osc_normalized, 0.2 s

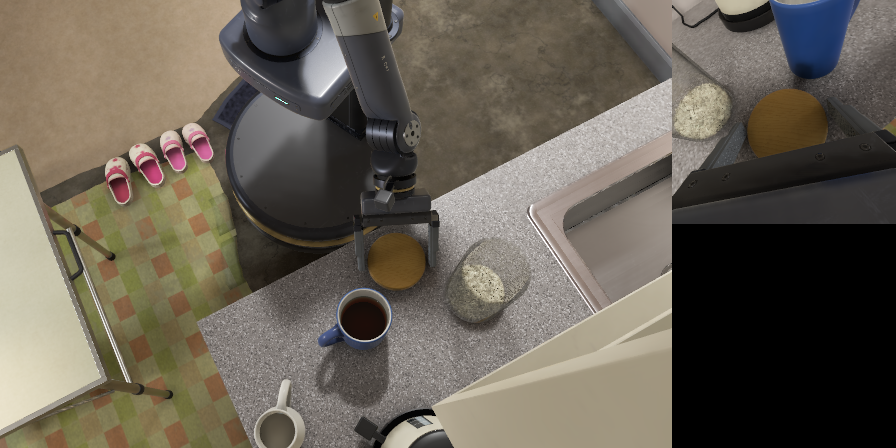R 330 481 27, 58 51 -64, 65 -76 -1, 110. Camera 591 581 992, -25 -22 -94, -61 79 -2

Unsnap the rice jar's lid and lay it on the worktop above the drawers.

[-0.004, -0.001, 0.006, 0.000, 0.000, 0.000, -1.00]
